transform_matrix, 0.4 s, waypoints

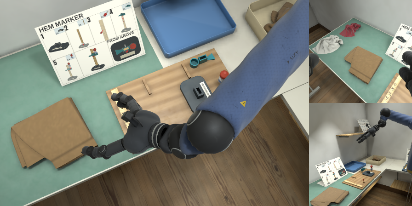R 579 187 576, 59 57 -57, 65 -75 -8, 141, tips 0 -82 177, 15 81 179, -15 81 179. Base. Camera 255 181 1441, 36 -15 -92, -38 -93 0
matrix: 0.472 0.653 0.592 0.579 0.324 -0.753 0.573 0.187 0.820 -0.078 -0.567 0.576; gripper: 0.141; thumb: 0.000 -0.082 0.177; index: 0.015 0.081 0.179; middle: -0.015 0.081 0.179
base: 0.000 0.000 0.000

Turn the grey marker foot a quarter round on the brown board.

matrix: 0.627 0.557 0.544 0.612 0.329 -0.823 0.463 0.111 0.706 -0.112 -0.699 0.495; gripper: 0.135; thumb: 0.000 -0.081 0.177; index: 0.015 0.079 0.178; middle: -0.015 0.079 0.178
